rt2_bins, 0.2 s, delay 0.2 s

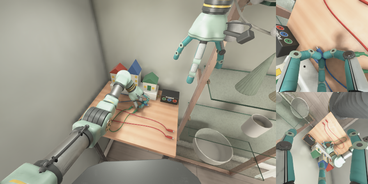R 446 -207 408, 0 -1 -100, 0 100 -1, 142, tips 0 -82 147, 71 41 147, -71 41 147. L 618 -67 26, -5 -51 -86, -82 51 -26, 8, tips 0 12 133, 9 -5 131, -10 -7 133. Base. Head -2 43. Camera 110 -5 610, 73 -3 -68, -4 -100 0

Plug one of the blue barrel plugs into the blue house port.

0 128 128 128 128 128 128 0 128 128 128 128 128 128 128 128 128 128 128 129 128 128 128 255 128 128 128 128 128 128 128 128 128 128 128 128 128 128
